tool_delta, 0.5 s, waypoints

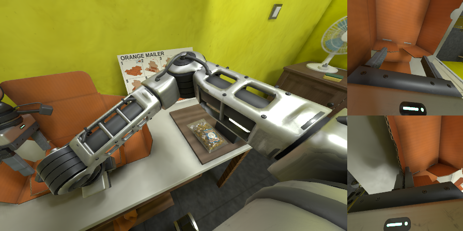R -217 395 177, -17 90 39, -36 -43 83, 2. L -413 340 189, 9 98 -20, 38 -21 -90, 92. Base. Head -26 42. Camera 442, 0 67 74, 100 0 0

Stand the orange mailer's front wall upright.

R500518504540500500498 L499500511500500500501 B500500500
